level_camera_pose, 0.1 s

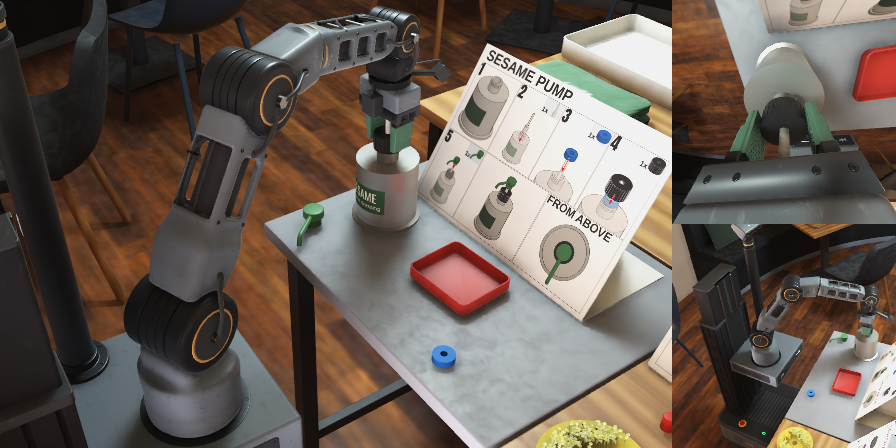R 82 723 1215, 1 100 1, 62 0 -79, 49. Base. Camera 885, -1 60 80, 100 1 0
R521681554501600501562500421049 B500500500

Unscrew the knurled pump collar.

R520680554501600501567500426064
